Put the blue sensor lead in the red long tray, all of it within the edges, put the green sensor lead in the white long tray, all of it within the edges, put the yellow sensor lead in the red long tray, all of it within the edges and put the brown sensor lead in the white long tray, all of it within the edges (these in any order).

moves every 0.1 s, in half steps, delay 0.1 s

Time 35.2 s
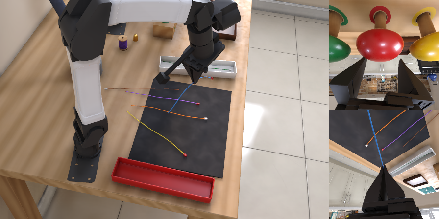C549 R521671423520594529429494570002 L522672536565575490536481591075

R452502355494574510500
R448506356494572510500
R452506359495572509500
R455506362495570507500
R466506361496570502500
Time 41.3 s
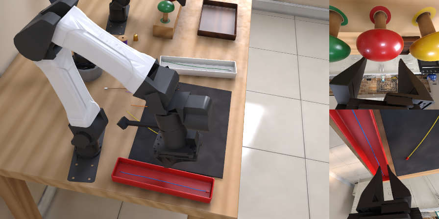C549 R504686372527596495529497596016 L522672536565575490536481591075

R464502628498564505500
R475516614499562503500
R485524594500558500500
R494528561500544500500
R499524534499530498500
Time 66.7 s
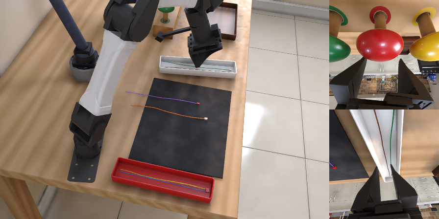C549 R528690467534594502505496600030 L522672536565575490536481591075

R423418411
R416424405
R421432411
R436446429496500502500
R455460448
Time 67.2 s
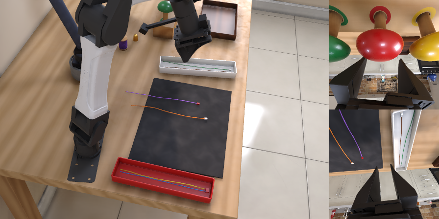C549 R515673453534594502505497600030 L522672536565575490536481591075

R473478467498502501500
hold
hold
hold
hold
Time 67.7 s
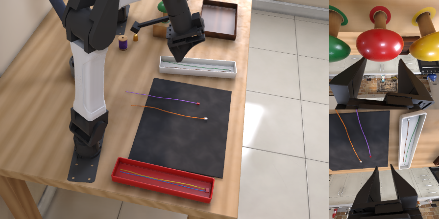C549 R511669448534594501505497600030 L522672536565575490536481591075

hold
hold
hold
hold
hold
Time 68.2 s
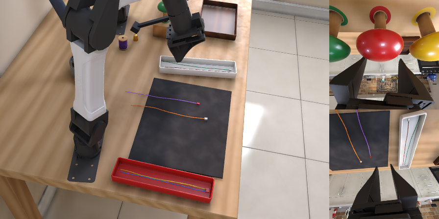C549 R511669448534594501505497600030 L522672536565575490536481591075

hold
hold
hold
hold
hold
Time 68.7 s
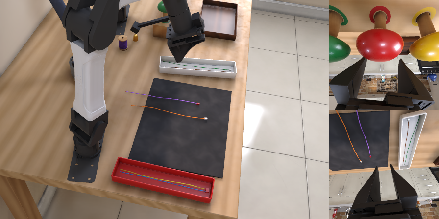C549 R511669448534594501505497600030 L522672536565575490536481591075

done
